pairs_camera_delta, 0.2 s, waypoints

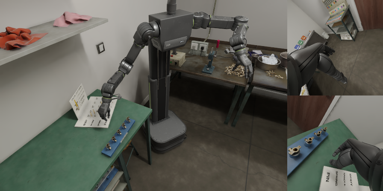R -241 153 1048, 6 77 63, -41 59 -69, 5, tips 12 27 104, 13 52 106, 5 37 62, -8 34 55, -18 33 50. L 612 -142 1000, 6 77 64, -44 -55 71, 81, tips 13 10 103, 18 -89 104, 3 -90 105, -11 -90 102, -24 -88 86. Base. Camera 880, -6 -77 -64

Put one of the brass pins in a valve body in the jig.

R: position x=-10 y=-40 z=+61 rotation rx=+0.3 ry=+0.1 rz=+0.0 grip=+1 thumb thumb_x=+0 thumb_y=+0 thumb_z=+0 index index_x=+0 index_y=+0 index_z=+0 middle middle_x=+0 middle_y=+0 middle_z=-1 ring ring_x=+0 ring_y=+0 ring_z=+0 little little_x=+0 little_y=+0 little_z=+0 | L: position x=+0 y=+0 z=+0 rotation rx=-0.1 ry=+0.0 rz=+0.0 | base forward=+0 left=+0 turn_left=+0.0
